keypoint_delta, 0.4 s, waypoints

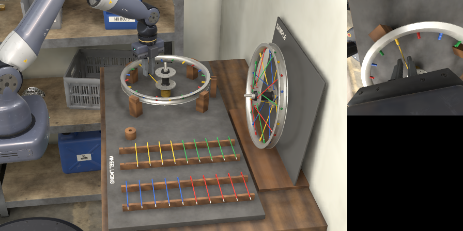R -94 949 1695, 0 100 -1, 82 1 57, 14. Base. Camera 1036, 0 56 83, 100 0 0

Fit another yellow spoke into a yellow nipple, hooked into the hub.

R498462488500501503503501499 B500500500
